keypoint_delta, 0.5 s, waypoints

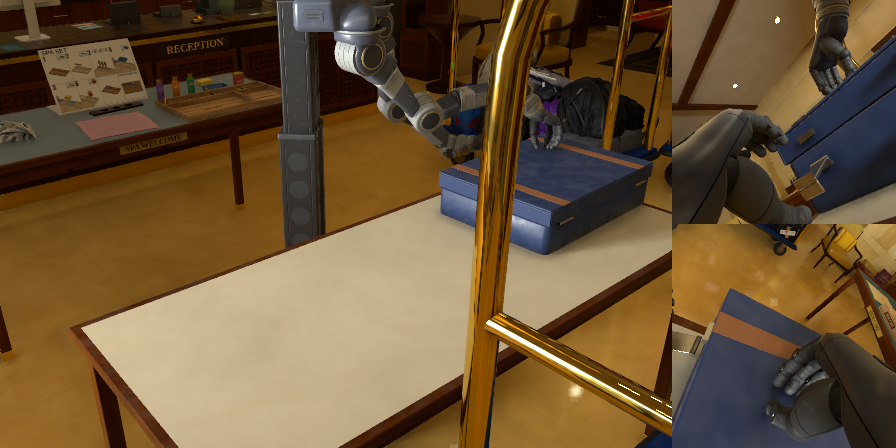R 629 719 2045, 5 100 3, 91 -6 40, 16, tips 17 33 124, 21 64 125, 4 64 125, -12 65 122, -28 67 109. L 582 797 2221, 79 36 -51, -30 93 20, 71, tips 15 -4 124, 21 -89 126, 4 -90 125, -12 -90 121, -27 -91 109. Base. Camera 866, -1 43 90, 100 2 0

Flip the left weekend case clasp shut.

R496524498475501488515501505t494478503i500500500m500500500r500500500l500500500 L511506492495508502500501499t500500500i500500500m500500500l499500500 B500500500
